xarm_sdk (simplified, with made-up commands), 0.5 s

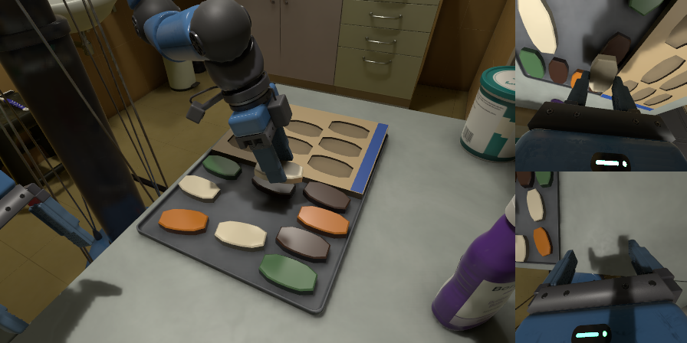R 521 -157 109, 38 26 -89, 54 -84 -1, 94. L 536 183 74, 27 19 -94, -55 84 1, 43. Base. Camera 824 -90 417, -59 46 -67, 65 75 -6
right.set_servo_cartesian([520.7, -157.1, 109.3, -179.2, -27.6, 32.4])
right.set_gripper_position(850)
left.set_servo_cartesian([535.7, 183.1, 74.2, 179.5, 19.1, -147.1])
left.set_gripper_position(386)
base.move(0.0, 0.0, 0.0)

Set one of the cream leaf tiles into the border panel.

right.set_servo_cartesian([520.6, -156.9, 109.4, -179.3, -27.6, 32.4])
left.set_servo_cartesian([538.7, 301.6, 70.1, 177.7, 19.1, -159.2])
left.set_gripper_position(283)
base.move(0.2, 0.0, 0.0)
